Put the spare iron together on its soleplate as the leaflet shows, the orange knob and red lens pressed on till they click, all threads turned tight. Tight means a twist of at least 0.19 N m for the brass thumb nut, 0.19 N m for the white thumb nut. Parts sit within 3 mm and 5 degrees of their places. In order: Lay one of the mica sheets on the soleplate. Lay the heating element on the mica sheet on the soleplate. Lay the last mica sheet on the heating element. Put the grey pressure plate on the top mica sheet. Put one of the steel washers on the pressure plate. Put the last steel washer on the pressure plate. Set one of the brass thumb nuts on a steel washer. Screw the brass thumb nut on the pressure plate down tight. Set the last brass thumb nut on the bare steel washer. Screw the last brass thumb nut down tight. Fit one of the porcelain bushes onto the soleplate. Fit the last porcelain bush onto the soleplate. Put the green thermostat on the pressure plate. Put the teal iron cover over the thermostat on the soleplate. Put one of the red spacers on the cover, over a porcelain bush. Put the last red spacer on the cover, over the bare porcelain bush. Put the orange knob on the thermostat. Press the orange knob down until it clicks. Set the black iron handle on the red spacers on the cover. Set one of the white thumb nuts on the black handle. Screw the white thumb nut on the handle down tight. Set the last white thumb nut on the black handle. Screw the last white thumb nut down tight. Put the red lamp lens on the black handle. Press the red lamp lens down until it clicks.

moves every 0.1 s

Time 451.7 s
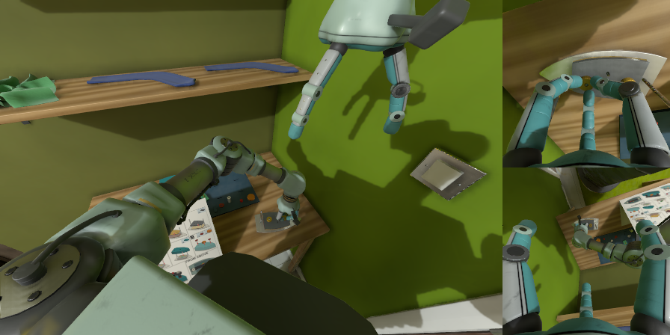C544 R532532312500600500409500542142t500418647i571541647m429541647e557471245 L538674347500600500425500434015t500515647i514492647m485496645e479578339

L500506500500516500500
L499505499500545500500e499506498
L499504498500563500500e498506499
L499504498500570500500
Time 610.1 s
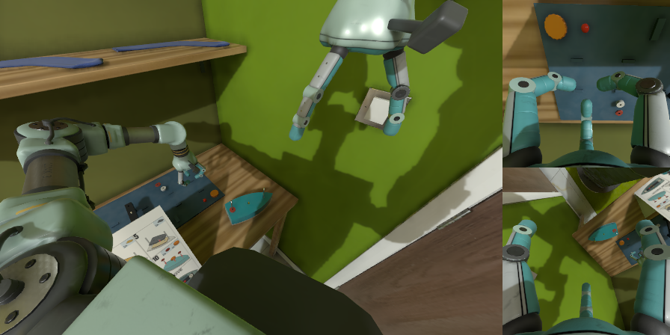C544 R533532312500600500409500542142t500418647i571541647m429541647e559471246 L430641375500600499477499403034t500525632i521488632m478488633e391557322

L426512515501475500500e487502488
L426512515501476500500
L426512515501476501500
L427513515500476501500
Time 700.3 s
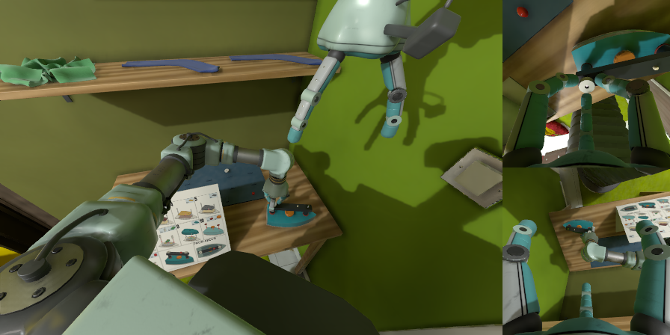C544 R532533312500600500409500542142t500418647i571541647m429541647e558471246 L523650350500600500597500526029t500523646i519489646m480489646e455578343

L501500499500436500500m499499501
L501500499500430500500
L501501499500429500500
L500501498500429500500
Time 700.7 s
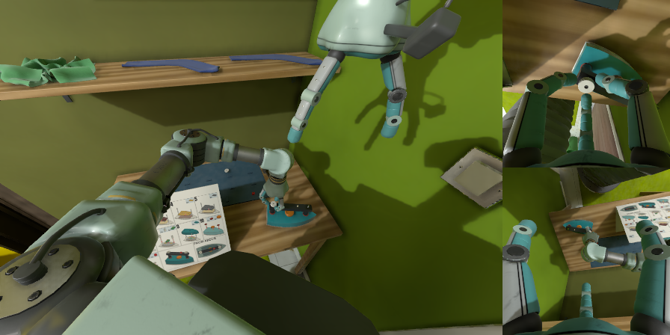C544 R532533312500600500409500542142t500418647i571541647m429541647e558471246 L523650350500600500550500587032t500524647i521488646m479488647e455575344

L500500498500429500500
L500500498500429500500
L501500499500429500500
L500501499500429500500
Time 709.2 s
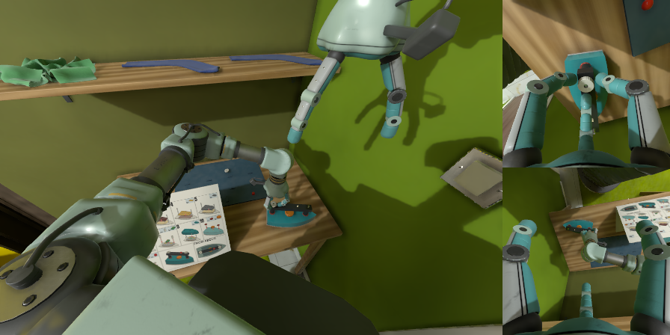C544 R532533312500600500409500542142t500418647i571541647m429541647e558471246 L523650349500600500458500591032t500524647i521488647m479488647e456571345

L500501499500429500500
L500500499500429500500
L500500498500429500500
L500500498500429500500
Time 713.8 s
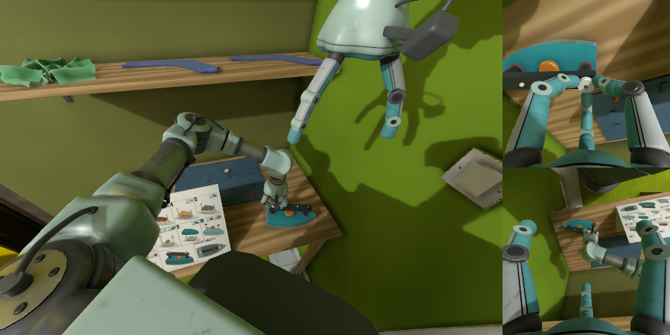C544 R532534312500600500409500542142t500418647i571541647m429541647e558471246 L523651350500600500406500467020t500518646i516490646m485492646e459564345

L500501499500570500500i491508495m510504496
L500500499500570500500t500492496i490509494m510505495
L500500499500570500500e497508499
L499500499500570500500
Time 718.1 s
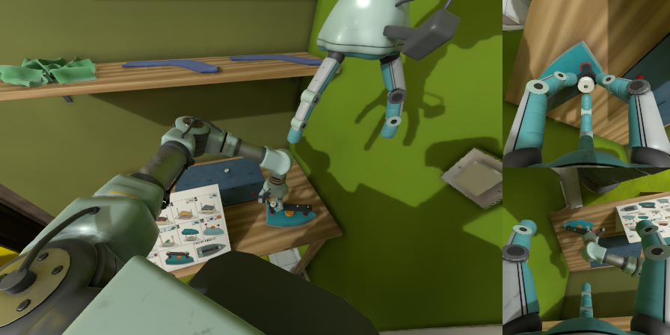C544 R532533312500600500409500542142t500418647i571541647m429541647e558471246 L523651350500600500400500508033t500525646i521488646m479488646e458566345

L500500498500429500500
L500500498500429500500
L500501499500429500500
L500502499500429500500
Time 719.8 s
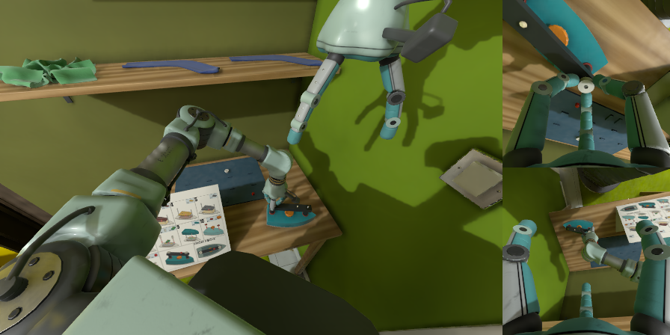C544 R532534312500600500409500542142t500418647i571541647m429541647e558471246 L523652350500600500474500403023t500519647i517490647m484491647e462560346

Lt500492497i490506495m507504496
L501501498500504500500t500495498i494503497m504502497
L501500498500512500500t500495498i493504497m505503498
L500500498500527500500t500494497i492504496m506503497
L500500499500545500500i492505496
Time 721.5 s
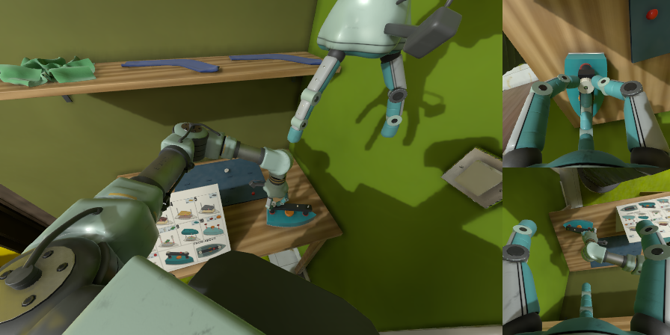C544 R532533312500600500409500542142t500418647i571541647m429541647e558471245 L523651350500600500466500594020t500517646i515490646m484491646e456571344

L500500498500570500500
L500500498500570500500
L500500498500570500500
L500500498500570500500
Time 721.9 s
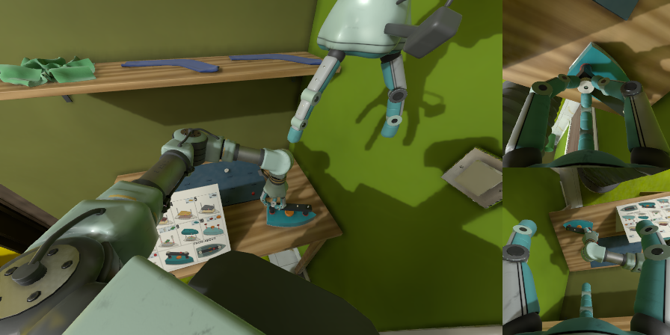C544 R532533312500600500409500542142t500418647i571541647m429541647e558471245 L523651350500600499547501588020t500517646i515490646m484491646e456575344

L500500498500570499500
L500500498500570499500e499506498
L500500498500557500500
L500500499501535500500
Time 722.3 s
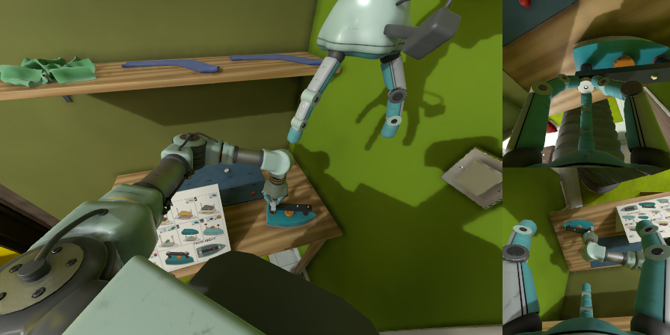C544 R532533312500600500409500542142t500418647i571541647m429541647e558471245 L523651350500600499596500527020t500517646i515490646m484491645e455578343

hold
Lt499493496i493507496m510502496
Lt499492496i492508496m511502496
Lt499491496i491509495m512503495
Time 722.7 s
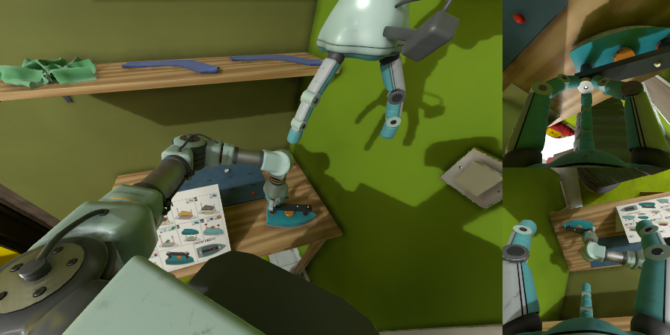C544 R532534312500600500409500542142t500418647i571541647m429541647e558471246 L523652350500600500599500514020t500517646i515490646m484491646e455579343

L500500499500499500500t500495498i495504498m506502498
L500500499500496500500t500500501i500499500m500501500
L500500499500495500500t500502500i501499500m499499500
L499499498t500503500i502499500m498498500
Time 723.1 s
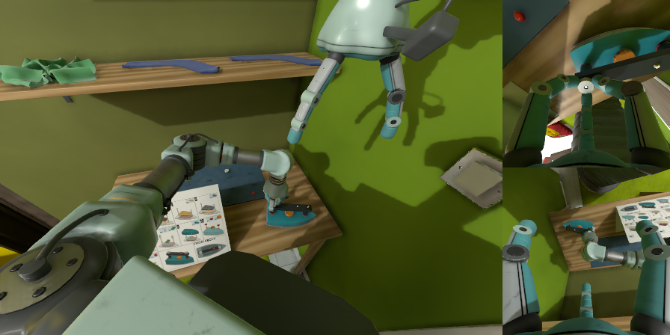C544 R532534312500600500409500542142t500418647i571541647m429541647e558471246 L523652350500600500598500518023t500519647i516489646m483491646e455579343

Lt500504499i503499499m497498499
hold
L501500499500487500500t500502500i502499500
L501500499500464500500t500502501i502500501m499499501
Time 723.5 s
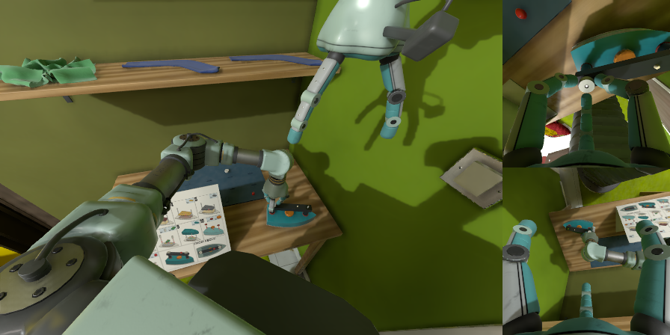C544 R532534312500600500409500542142t500418647i571541647m429541647e558471246 L523651350500600500598500522029t500523646i519488646m480489645e455578343

L501500499500443500500i502500501m499499501
L500500499500432500500
L500500498500429500500i501500500
L500501498500429500500
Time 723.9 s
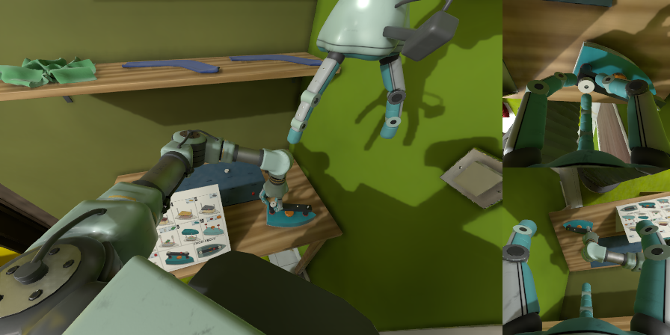C544 R532534312500600500409500542142t500418647i571541647m429541647e558471246 L523651350500600500558500581032t500524647i520488646m479488646e455575344

L500501498500429500500
L501500499500429500500
L501500499499428500500
L501500499499428500500
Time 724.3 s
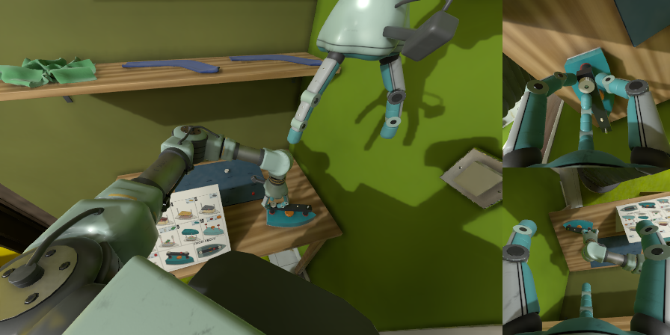C544 R532534312500600500409500542142t500418647i571541647m429541647e558471246 L523651350501600500477500597032t500524647i521488646m479488646e456572344

L500501499500428500500
L500502498500429501500e507486502
L500501499500442501500
L500501499500464500500
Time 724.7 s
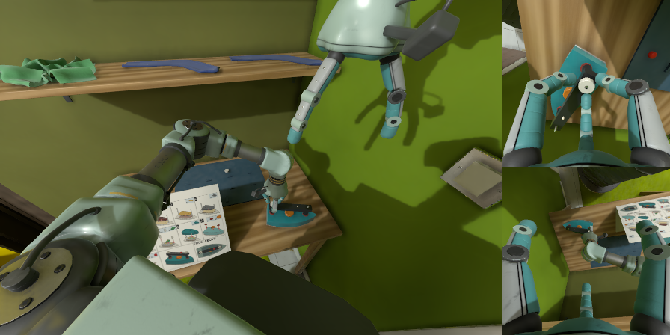C544 R532533312500600500409500542142t500418647i571541647m429541647e558471246 L523651350500600500413500549032t500524647i521488646m479488646e458568345

hold
hold
hold
hold
Lt500494500i496502500m504502500
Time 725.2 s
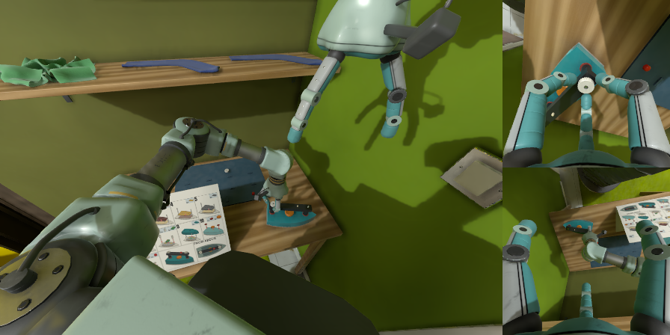C544 R532533312500600500409500542142t500418647i571541647m429541647e558471246 L523651350501600500407500537032t500524647i521488646m479488646e458567345

hold
Lt500494500i496502500m504502500
Lt500496500i496503500m504502500
Lt500496498i496502498m504502498
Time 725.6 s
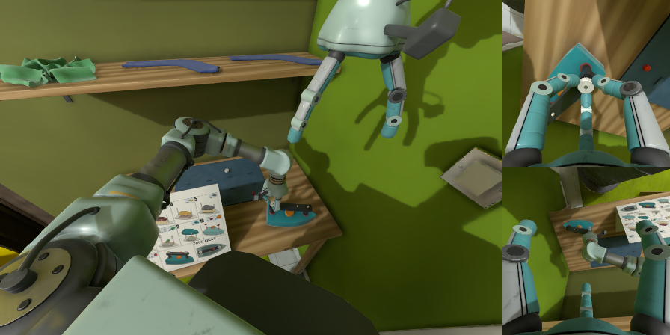C544 R532533312500600500409500542142t500418647i571541647m429541647e558471246 L523651350500600500407500537021t500518647i516490646m484491646e458567345

Lt500490495i488507494m512507494
Lt500484491i481511488m519511488
Lt500483491i480512487m520512487
L501500498500507500500i480512487m520512487
L501500498500519500500
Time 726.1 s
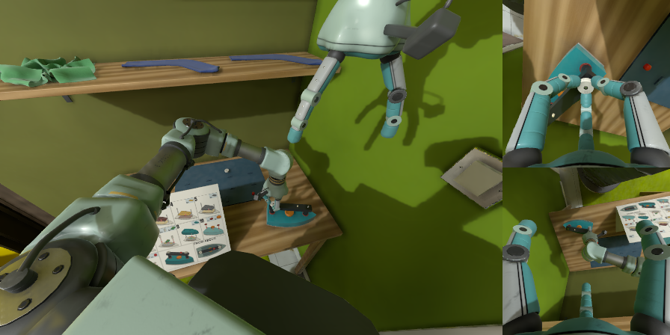C544 R532533312500600500409500542142t500418647i571541647m429541647e558471246 L523651350500600500409500541018t500516646i515491645m485492645e458567345

L501500498500530500500
L501500498500536500500i481512488
L501500499500530500500
L501500499500519500500
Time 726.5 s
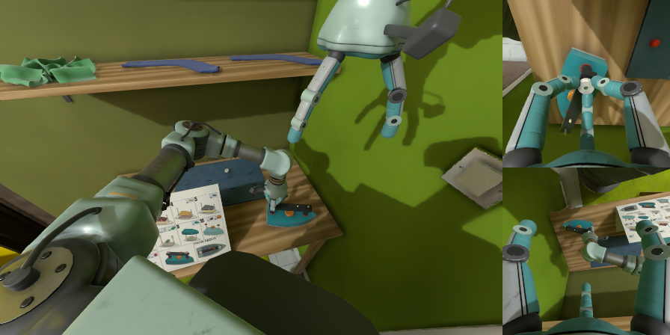C544 R532533312500600500409500542142t500418647i571541647m429541647e558471246 L523651350500600500430500572018t500516646i514490645m484493645e457569345

Li483514488m522509487
hold
hold
L501500498500511500500
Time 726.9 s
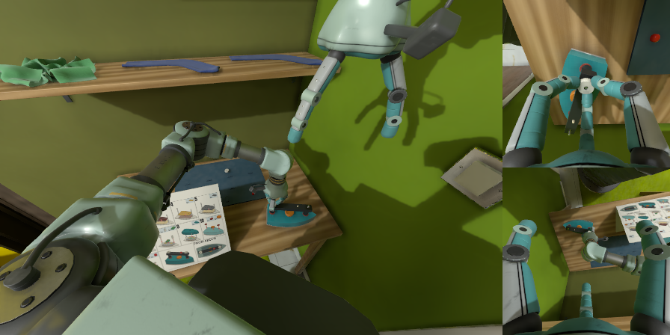C544 R532533312500600500409500542142t500418647i571541647m429541647e558471246 L523651350500600500433500574018t500516646i514490645m484493645e457570345

L501500498500523500500
L501500498500533500500i483514488m522508487
L501500498500533500500
L501499498500524500500
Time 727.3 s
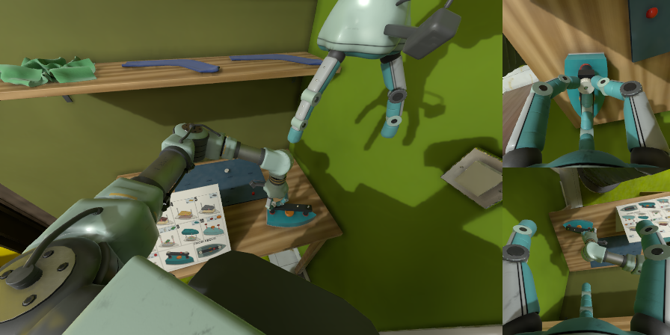C544 R532533312500600500409500542142t500418647i571541647m429541647e558471246 L523651350500600500463500593018t500517646i514490645m484493645e457571344

hold
hold
Li483515488
hold
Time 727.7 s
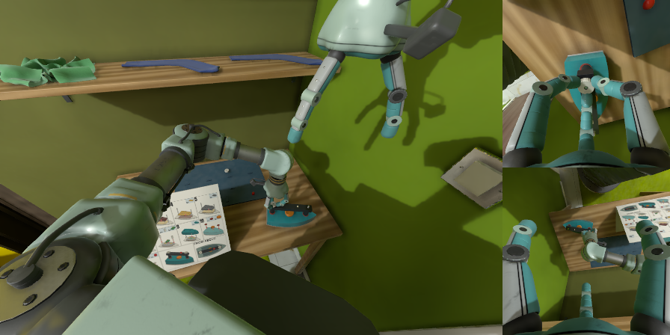C544 R532533312500600500409500542142t500418647i571541647m429541647e558471245 L523651350500600499468501595018t500517646i514491645m484492645e457571344

L500500498500502500500
L500500498500512500500
L500500498500523500500
L500500498500532500500
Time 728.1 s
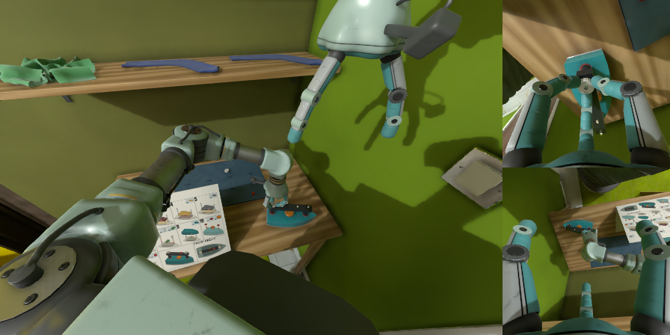C544 R532533312500600500409500542142t500418647i571541647m429541647e558471245 L523651350500600499484501599018t500517646i515491645m484492645e456572344

L500499499501533500500
L500499499501523500500
L500500499500512500500
Li484515488m522507487
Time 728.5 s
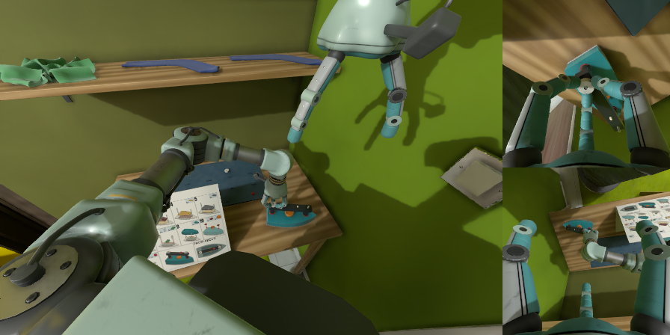C544 R532533312500600500409500542142t500418647i571541647m429541647e558471246 L523652350500600500510500600018t500516646i514491645m484492645e456573344

hold
hold
L500499499500509500500
L500499499500518500500
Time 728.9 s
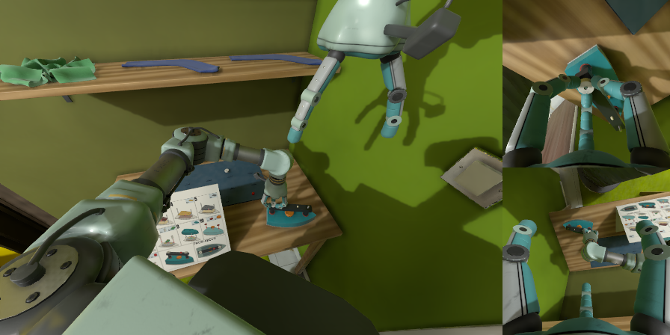C544 R532533312500600500409500542142t500418647i571541647m429541647e558471246 L523651350500600499514501599018t500516646i514491645m484492645e456574344

L500499499500525500500
L500500498501525500500
L500500498501518500500
L500499498500510500500
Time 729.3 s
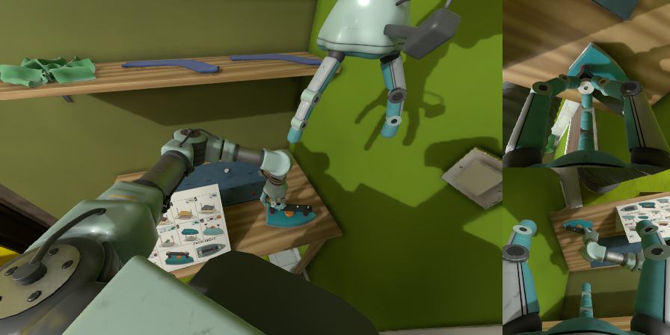C544 R532533312500600500409500542142t500418647i571541647m429541647e558471246 L523652350500600500539500592018t500517646i514490645m484492645e455575344

Lt499483491i485516488m523507487
hold
hold
L500500498501509500500
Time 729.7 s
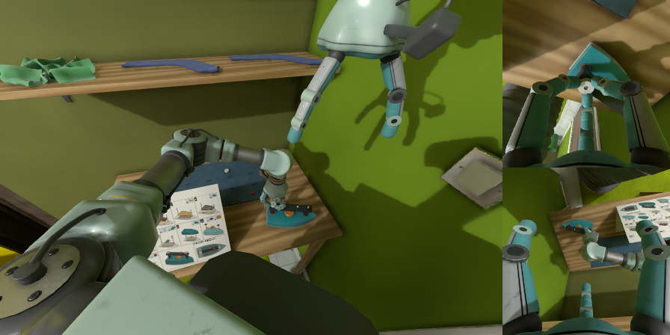C544 R532533312500600500409500542142t500418647i571541647m429541647e558471245 L523651350500600499541501591018t500517646i514490645m484492645e455575344

L500500499501515500500
L500500498500515500500
Lt499483491i485517489m524506487
hold
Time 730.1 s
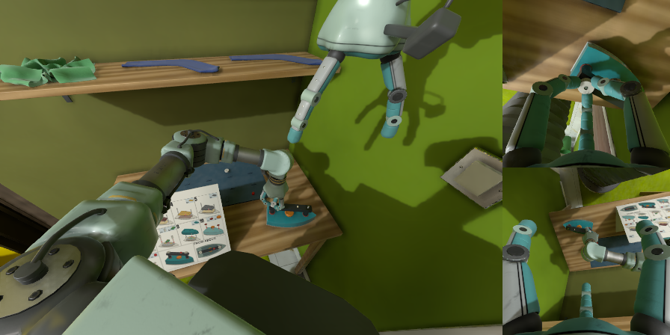C544 R532533312500600500409500542142t500418647i571541647m429541647e558471246 L523652350500600500553500585018t500517646i514490645m484492645e455576344

hold
L500499498500508500500
L500499498500513500500
L500500498500513500500
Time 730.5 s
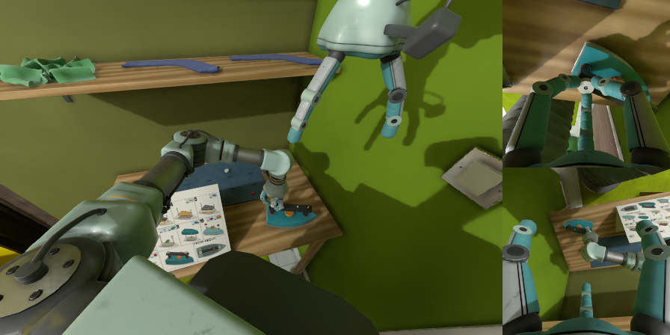C544 R532533312500600500409500542142t500418647i571541647m429541647e558471245 L523651349500600499560501580018t500516646i515491645m485492645e455576343

hold
hold
hold
L500499499500508500500
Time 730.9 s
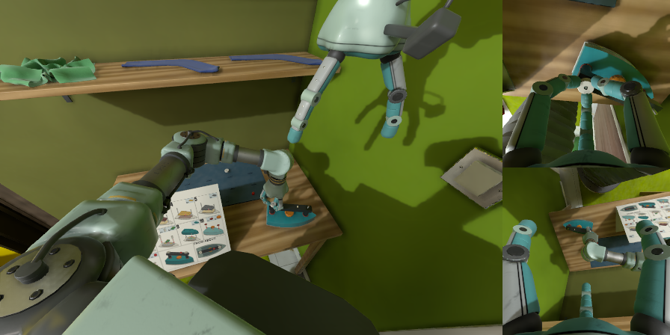C544 R532533312500600500409500542142t500418647i571541647m429541647e558471245 L523652350500600499563500578018t500516646i515491645m484492645e455576343

L500499499500513500500
L500500499500513500500t499483491i485518488m524506487
hold
hold
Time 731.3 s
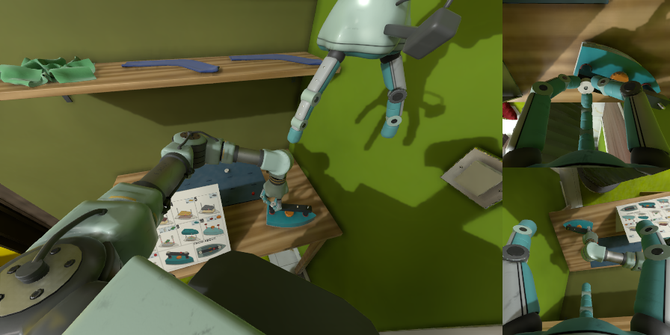C544 R532533312500600500409500542142t500418647i571541647m429541647e558471246 L523652350500600499572501570018t500516646i515491645m484492645e455577343

hold
L500499498501488500500t499487494i488514492m519504491
L500498498500476500500t500496498i496505498m507501498
L500498498500473500500t500501500i501500500m499500500
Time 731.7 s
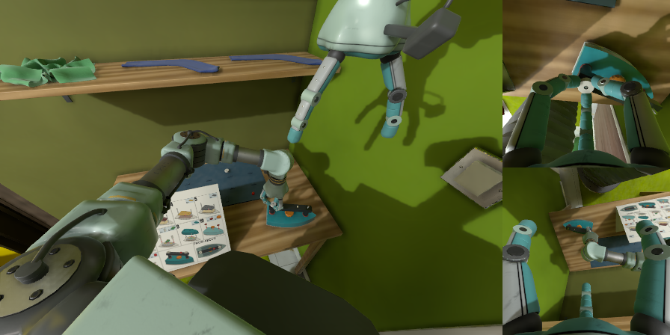C544 R532533312500600500409500542142t500418647i571541647m429541647e558471246 L523651350500600500559500581020t500518646i516491646m484491646e455576343

L500496499500480500500t500502500i501499500m498500500
L500493499500489500500t500503499i502498499m497499499
L500488499
L500486499t500502500i501499500
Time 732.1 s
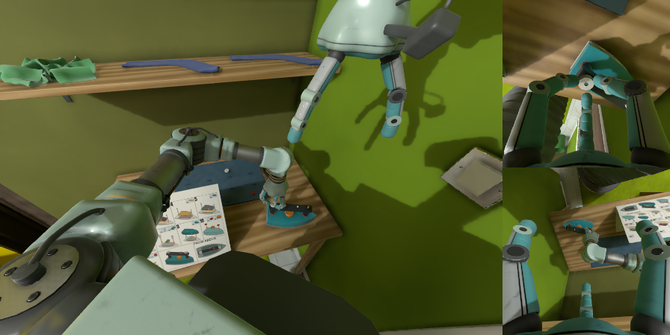C544 R532533312500600500409500542142t500418647i571541647m429541647e558471246 L523648350500600499547500588026t500521646i518489645m481490645e455574344

L500486499t500502501i502499501m499499501
L500490499t500502501m499499501
Lm499499501
Lt500501500i501500500
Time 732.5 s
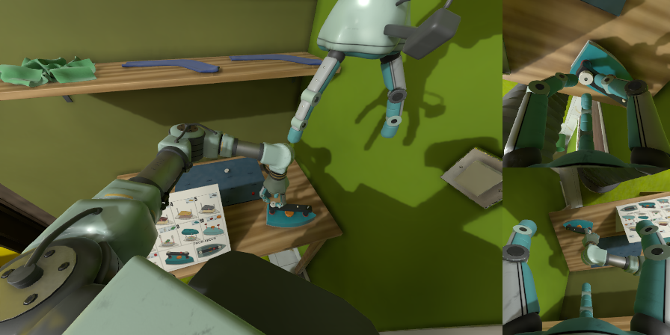C544 R532533312500600500409500542142t500418647i571541647m429541647e558471246 L523645350500600499547500588030t500523646i520489646m480489646e455571345

Li501500500
hold
L501501498500499500500t500502500i502499500m499499500
L501503498500493500500e505495501
L501506498500486500500t500501500
L500509499501480500500
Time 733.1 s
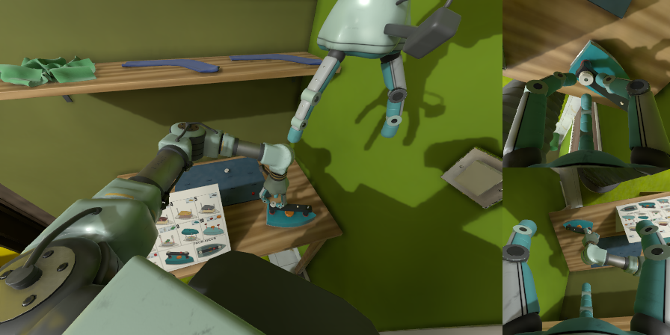C544 R532533312500600500409500542142t500418647i571541647m429541647e558471246 L523646350500600499539501592033t500525646i521488646m479488646e455570345

L500510499501478500500
L500510499500477500500
L500509499500478500500
L500509499500478500500
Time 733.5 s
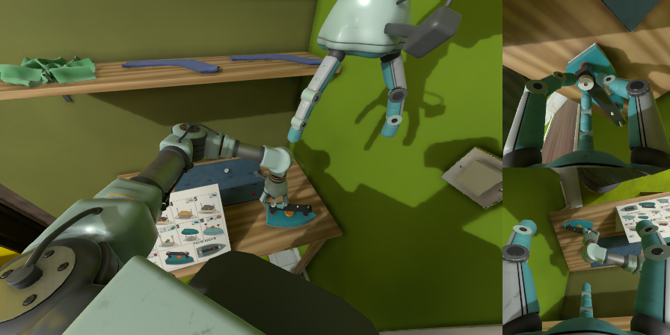C544 R532533312500600500409500542142t500418647i571541647m429541647e558471246 L523649350500600500512500599033t500525646i521488646m479488646e456571345

L500509499500481500500
L501506498500487500500
hold
hold
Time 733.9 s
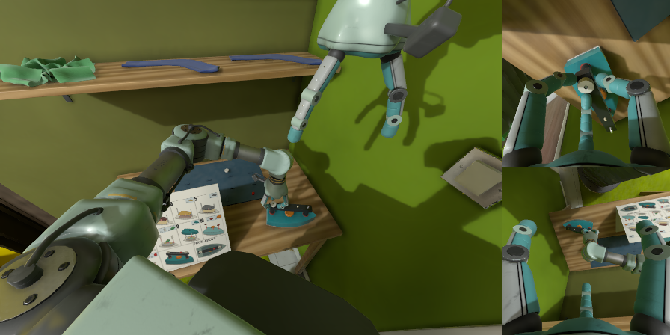C544 R532533312500600500409500542142t500418647i571541647m429541647e558471246 L523651350500600500498500600033t500525646i521488646m479488646e456572344

hold
Lt500496500i497502500m503501500
Lt500495500m504502500
Lt500495500i496502500
L500501499t500495500i496502500m504502500
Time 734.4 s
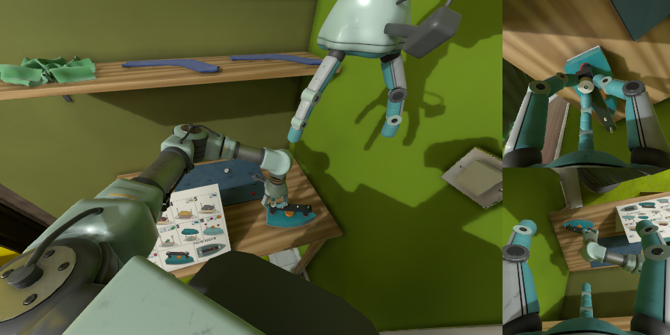C544 R532533312500600500409500542142t500418647i571541647m429541647e558471246 L523651350500600500498500600024t500519647i518490646m483490646e456572345

Lt500496500i496502500m504502500
Lt500499500i498501500m501501500
Lt500494497i492505496m508505496
Lt500487493i484510490m516510490
L500501499500501500500t500482490i478513486m522513486
L500500499500511500500t500483491i479512487m521512487
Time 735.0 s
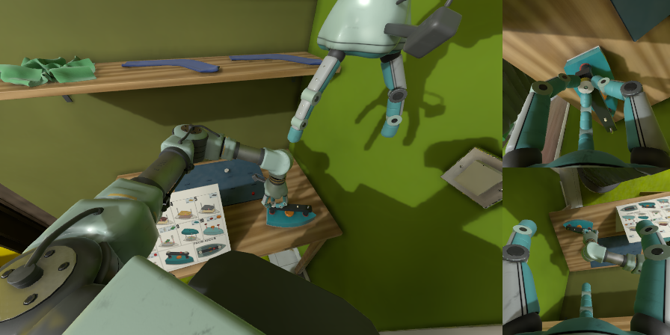C544 R532533312500600500409500542142t500418647i571541647m429541647e558471246 L523651350500600500498500600019t500517646i516491646m485491646e456572344

L500500498500522500500
L500500498500531500500
L500500498501532500500i481513488
L501500498500523500500
